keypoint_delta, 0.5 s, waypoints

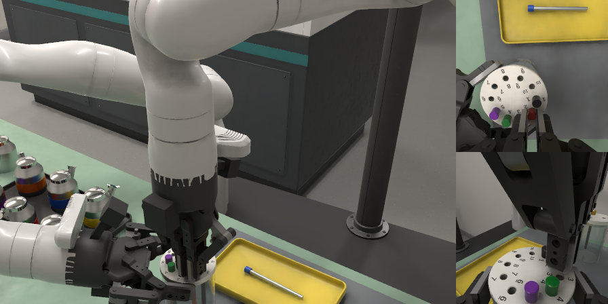R -60 484 506, 98 17 1, 1 0 -100, 74. L -49 443 478, 0 100 0, 81 0 -58, 8. Camera 1431, 0 51 86, 100 0 0

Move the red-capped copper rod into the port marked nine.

R500503500500500482499500519 L498394502492501505506500495
